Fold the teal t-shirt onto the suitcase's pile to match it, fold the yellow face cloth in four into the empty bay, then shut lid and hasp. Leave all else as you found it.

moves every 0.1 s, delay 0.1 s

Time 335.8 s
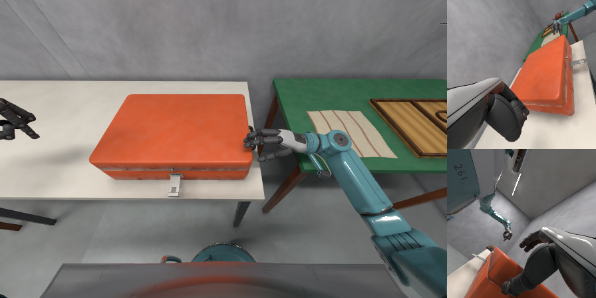C555 R525590310415553499447415503077t515501625i521593626m504593626e600598248 L383569310512598512431518429000t521455581i517452625m506457575e366536219 E500554

R499503480504502500500t500505500i500497500m500498500e507500479
R498503481505502500500t500496499i500502499m500501500
R496504481505502500500t500497499
R493505482505502500500
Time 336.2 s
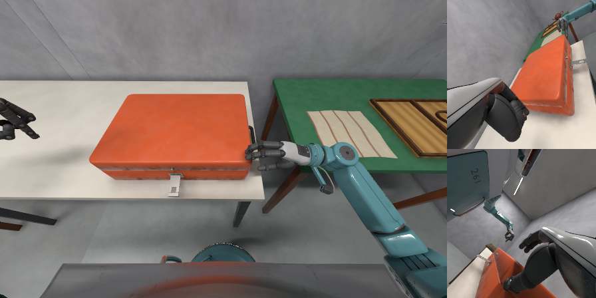C555 R524592301416553506446416499072t515504625i521590626m504591625e603599236 L383569310512598512431518429000t521455581i517452625m506457575e366536219 E500554

R490505484505503500500t500501500i500499500m500499500
R485506486506503500500t500501500i500499500m500499500
R479508487506503500500m501500500
R474509489507503500500m500499500
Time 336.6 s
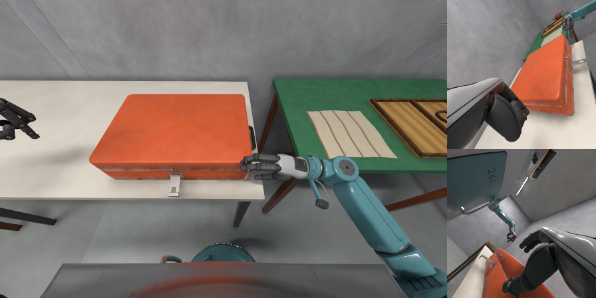C555 R520594296416553513446416495073t515503624i521591625m504591625e601600230 L383569310512598512431518429000t521455581i517452625m506457575e366536219 E500554

R472509491507503500500m500499500
R471508493506503500500t500505500i500497500m500498500
R472507495506503500500t500501500i500499500m499500500
R474507496505502500500i500499500m500499500
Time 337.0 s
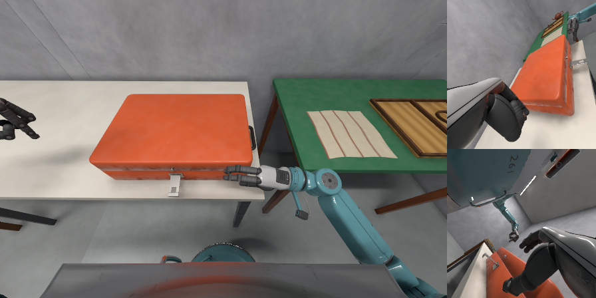C555 R508597292417551522446417490071t515504624i521590625m504590625e595604226 L383569310512598512431517429000t521455581i517452625m506457575e366536219 E500554

R475507497504502500500t500499500
R475506498503502500500
R476506499503502500500
R476505500503501500500
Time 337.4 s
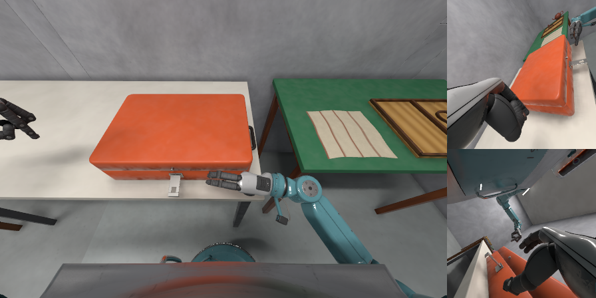C555 R497600291418549528446417486070t515505624i521589625m504589625e587607225 L383569310512598512431517429000t521455581i517452625m506457575e366536219 E500554

R477505500503501500500
R477505500503501499500
R477505500502502499500
R478504501502502500500
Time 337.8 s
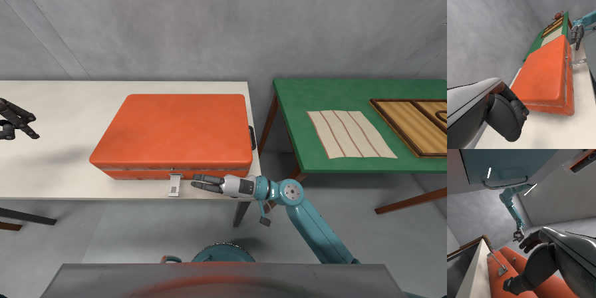C555 R487602291418548531445418483070t515504624i521589625m504589625e580610226 L383569310512598512431517429000t521455581i517452625m506457575e366536219 E500554

R480504502502501500500t500501500i500499500
R481503503502501500500m500499500e489502507
R482503503502501500500e494501510
R483503503502501500500e498500512
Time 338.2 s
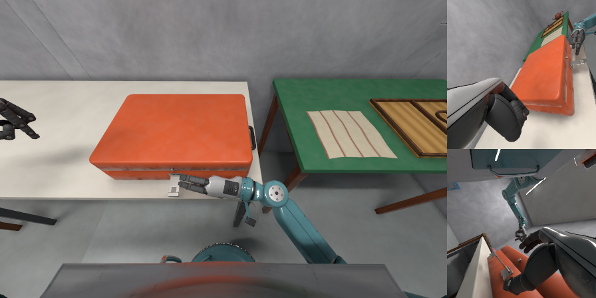C555 R478604292419548535445419482069t515505624i521589625m504589625e574611228 L383569310512598512431517429000t521455581i517452625m506457575e366536219 E500554

R485502503502501500500e496501510
R487501502e495501508
R489501502501501500500e496500507
R494501501
